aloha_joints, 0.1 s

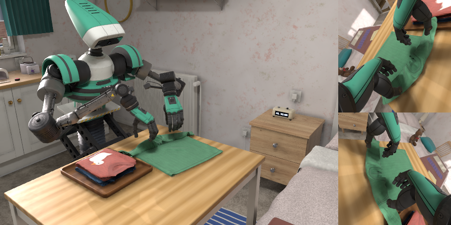R joints 60 42 -46 120 55 -87 24, 479 -89 76, -11 -7 -99, 81 57 -13, 47, tips 15 16 124, 21 78 125, 4 78 125, -13 78 122, -27 80 109. L joints 62 38 -49 117 54 -88 26, 489 69 74, -12 7 -99, -82 56 14, 47, tips 15 -16 124, 21 -78 126, 4 -78 125, -13 -78 121, -28 -80 109. Torso joints 171. Base. Camera 1342 -932 604, -61 72 -33, 77 64 -2
[1.086, 0.662, -0.854, 2.043, 0.935, -1.540, 0.450, 0.49, 0.015, -0.016, 0.124, 0.021, -0.078, 0.126, 0.004, -0.078, 0.125, -0.013, -0.078, 0.121, -0.028, -0.080, 0.109, 1.042, 0.731, -0.807, 2.102, 0.963, -1.526, 0.418, 0.49, 0.015, 0.016, 0.124, 0.021, 0.078, 0.125, 0.004, 0.078, 0.125, -0.013, 0.078, 0.122, -0.027, 0.080, 0.109, 0.171, 0.000, 0.000, 0.000]

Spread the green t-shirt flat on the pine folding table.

[1.086, 0.662, -0.855, 2.040, 0.935, -1.537, 0.447, 0.47, 0.015, -0.018, 0.124, 0.021, -0.075, 0.126, 0.004, -0.075, 0.125, -0.013, -0.076, 0.121, -0.028, -0.078, 0.109, 1.040, 0.733, -0.807, 2.103, 0.961, -1.526, 0.422, 0.47, 0.015, 0.018, 0.124, 0.021, 0.075, 0.125, 0.004, 0.075, 0.125, -0.013, 0.076, 0.122, -0.027, 0.078, 0.109, 0.171, 0.000, 0.000, 0.000]
